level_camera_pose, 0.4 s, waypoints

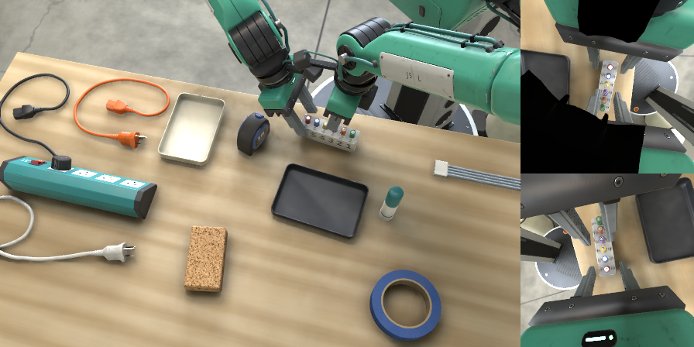R 61 847 563, 43 88 -18, -38 0 -93, 45. L 115 816 544, -13 99 5, 38 0 93, 26. Camera 887, -3 89 46, 100 3 0
R515712391543588482462500407045 L529704386487599505538500593026

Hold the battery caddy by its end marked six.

R517715390543588482462500408045 L529705385487599506538500592026
